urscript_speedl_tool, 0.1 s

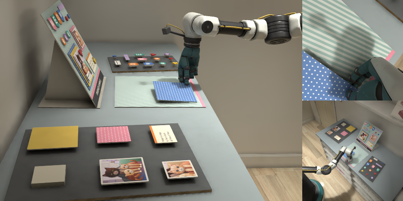R 147 479 1306, 6 75 -65, -15 66 74, 1, tips 15 40 124, 24 57 126, 7 55 127, -10 43 56, -22 42 51. Base. Camera 506, 1 39 92, 100 -4 0

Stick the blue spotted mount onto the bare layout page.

speedl(in_tool([-0.001, -0.019, 0.007, -0.61, -0.05, 0.01]), a=5)
rq_move(240)
set_thumb([0.001, -0.022, 0.000])
set_index([0.001, 0.021, 0.003])
set_middle([0.001, 0.027, 0.003])
set_ring([0.000, 0.000, 0.000])
set_little([0.000, 0.000, 0.000])
set_base([0.000, 0.000, 0.00])
